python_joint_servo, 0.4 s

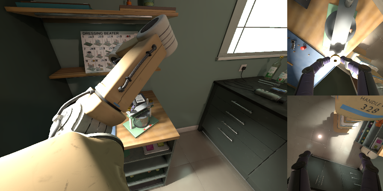R joints 170 19 -118 104 -84 71 68, 256 -203 425, 0 0 -100, 0 100 0, 126, tips 0 -74 146, 0 74 147. L joints 126 9 96 114 65 28 -100, 227 546 187, 0 -2 -100, 45 -89 2, 24, tips 0 21 145, 0 -19 146. Torso joints 535. Base. Head 61 31. Camera 62 80 568, 42 75 -52, 87 -49 0
right.servo_j([2.959, 0.333, -2.059, 1.809, -1.467, 1.240, 1.194])
right.gripper.move(0.126)
right.move_thumb(0.000, -0.074, 0.146)
right.move_index(0.000, 0.074, 0.147)
left.servo_j([2.201, 0.150, 1.669, 1.996, 1.141, 0.484, -1.744])
left.gripper.move(0.024)
left.move_thumb(0.000, 0.021, 0.145)
left.move_index(0.000, -0.019, 0.146)
torso.move(0.535)
base.move(0.000, 0.000, 0.000)
head.move(1.060, 0.543)

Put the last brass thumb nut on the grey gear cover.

left.servo_j([2.184, 0.152, 1.685, 2.001, 1.137, 0.461, -1.742])
left.gripper.move(0.009)
left.move_thumb(0.000, 0.009, 0.141)
left.move_index(0.000, -0.001, 0.139)
head.move(1.060, 0.540)
